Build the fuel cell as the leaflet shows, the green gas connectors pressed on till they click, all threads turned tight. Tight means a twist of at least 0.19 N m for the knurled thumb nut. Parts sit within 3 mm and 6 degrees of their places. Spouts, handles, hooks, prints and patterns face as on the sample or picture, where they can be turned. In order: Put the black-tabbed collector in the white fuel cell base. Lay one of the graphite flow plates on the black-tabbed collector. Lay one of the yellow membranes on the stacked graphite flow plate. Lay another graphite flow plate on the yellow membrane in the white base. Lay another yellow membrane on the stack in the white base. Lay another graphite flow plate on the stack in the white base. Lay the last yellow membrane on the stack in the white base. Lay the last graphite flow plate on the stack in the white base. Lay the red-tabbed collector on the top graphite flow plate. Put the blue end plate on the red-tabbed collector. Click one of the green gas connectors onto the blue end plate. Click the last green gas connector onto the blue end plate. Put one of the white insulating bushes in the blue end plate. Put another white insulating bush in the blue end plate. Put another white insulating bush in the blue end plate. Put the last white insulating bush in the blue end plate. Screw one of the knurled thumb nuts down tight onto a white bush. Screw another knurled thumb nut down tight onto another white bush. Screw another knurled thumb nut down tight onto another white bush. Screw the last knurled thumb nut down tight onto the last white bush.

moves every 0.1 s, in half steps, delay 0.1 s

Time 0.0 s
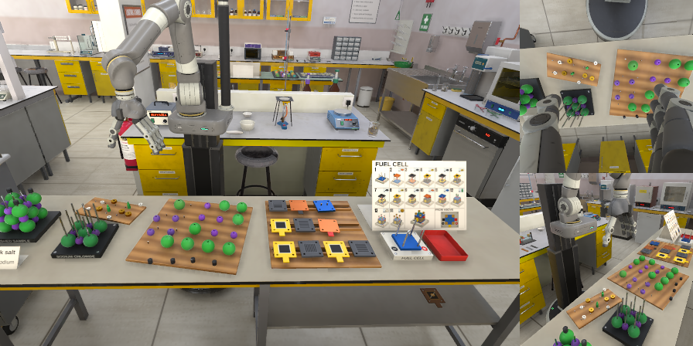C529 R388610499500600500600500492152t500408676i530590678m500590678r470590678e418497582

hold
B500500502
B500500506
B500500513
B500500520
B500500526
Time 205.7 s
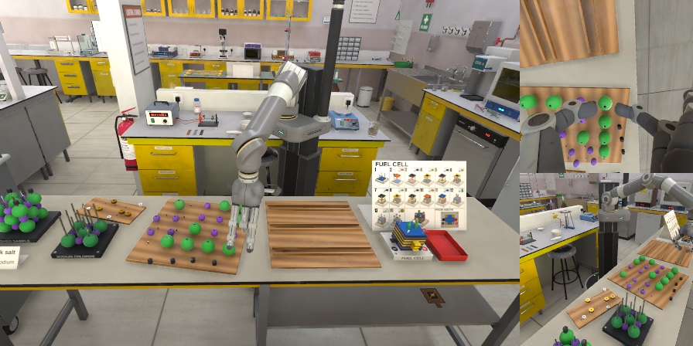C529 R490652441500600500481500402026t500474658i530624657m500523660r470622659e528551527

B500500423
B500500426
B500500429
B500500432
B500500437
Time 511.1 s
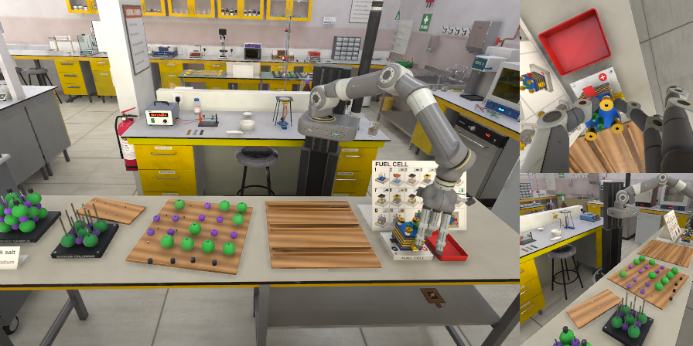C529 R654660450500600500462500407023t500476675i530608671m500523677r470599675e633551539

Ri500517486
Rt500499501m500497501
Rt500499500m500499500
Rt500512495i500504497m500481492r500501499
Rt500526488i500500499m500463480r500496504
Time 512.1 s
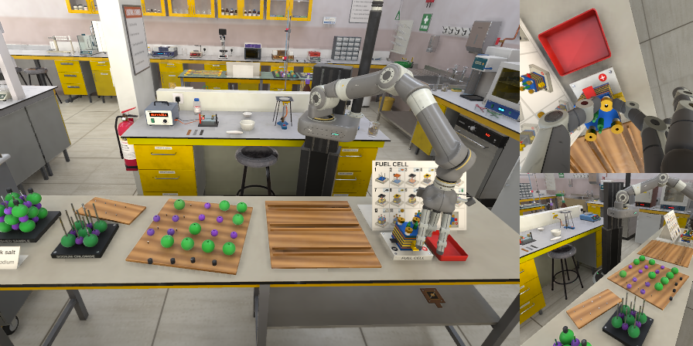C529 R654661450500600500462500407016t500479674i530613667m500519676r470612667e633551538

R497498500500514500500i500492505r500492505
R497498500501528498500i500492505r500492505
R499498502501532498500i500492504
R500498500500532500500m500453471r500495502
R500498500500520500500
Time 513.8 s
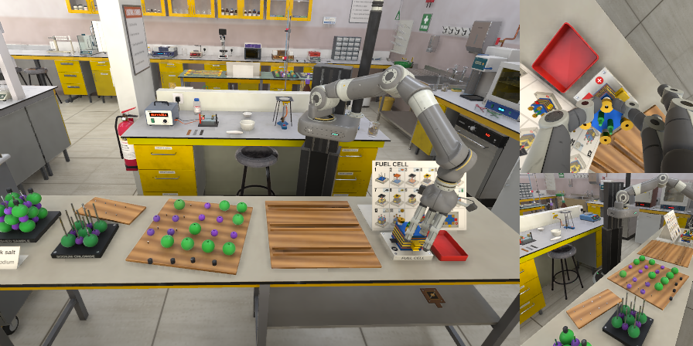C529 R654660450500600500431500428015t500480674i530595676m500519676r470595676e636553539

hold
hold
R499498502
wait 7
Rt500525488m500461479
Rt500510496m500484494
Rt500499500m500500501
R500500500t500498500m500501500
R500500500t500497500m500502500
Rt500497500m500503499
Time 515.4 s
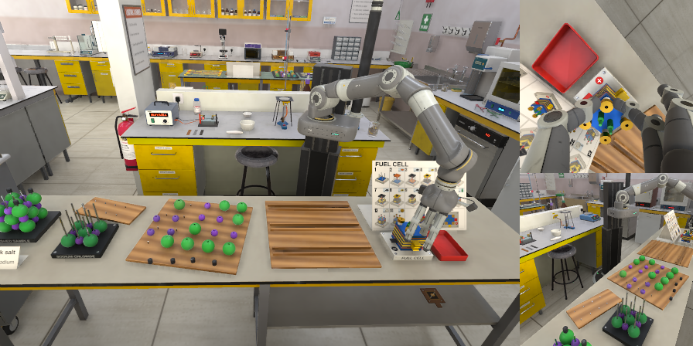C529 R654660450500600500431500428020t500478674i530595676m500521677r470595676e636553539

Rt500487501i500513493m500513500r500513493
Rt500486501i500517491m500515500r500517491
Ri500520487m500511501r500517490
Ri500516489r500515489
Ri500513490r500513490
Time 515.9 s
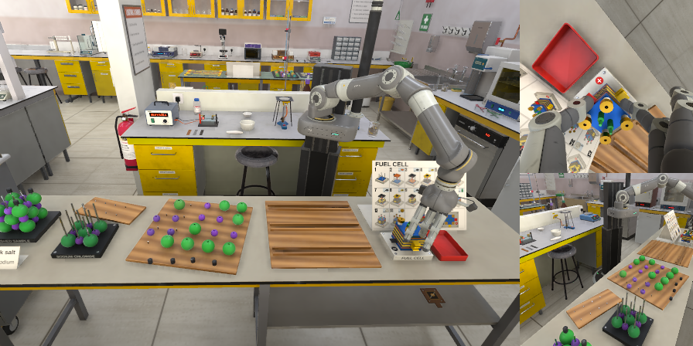C529 R654660450500600500431500428047t500465675i530613666m500535678r470612667e636553539

R498498503i500509493
R494496505
R495488504i500502498r500503498
R499478502
R499460502r500501499
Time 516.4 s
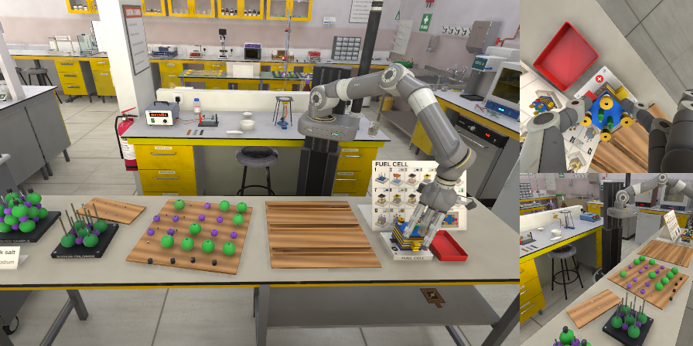C529 R653658450500600500431500428049t500463675i530624658m500535678r470624657e635552540

R499440502i500503497
R500426500
R500424500r500504497
R500438500r500503497
R500458500r500504497
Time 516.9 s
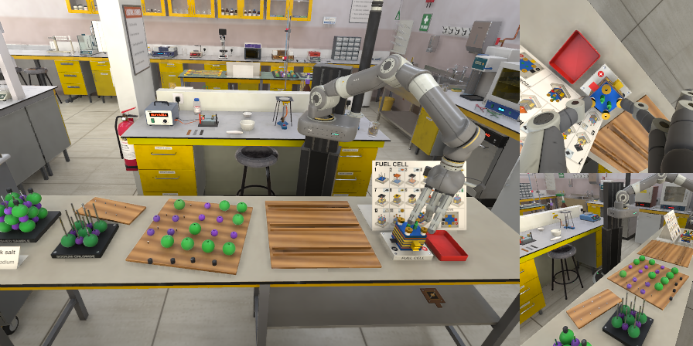C529 R653641450500600499430500428049t500463675i530622659m500535678r470623659e634544543

R500480500r500501499
hold
hold
Rr500502498
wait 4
R499498502
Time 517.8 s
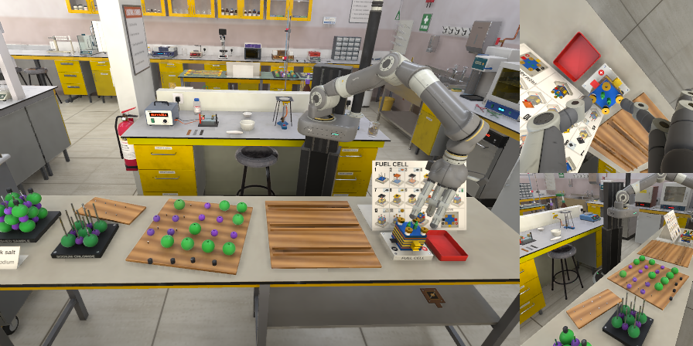C529 R653637450500600500431500428049t500463675i530622659m500535678r470622659e633542543

hold
hold
hold
hold
R500500500
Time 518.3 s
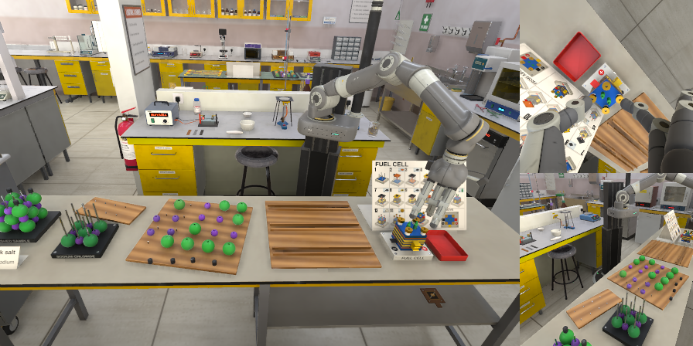C529 R653637450500600500431500428049t500463675i530622659m500535678r470622659e633542544

hold
hold
hold
hold
hold
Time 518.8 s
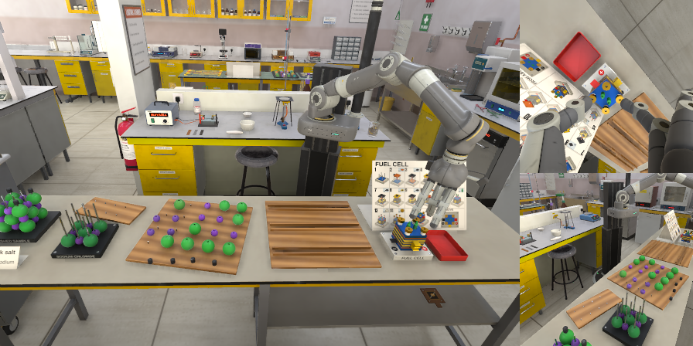C529 R653637450500600500431500428049t500463675i530622659m500535678r470622659e633542544

done
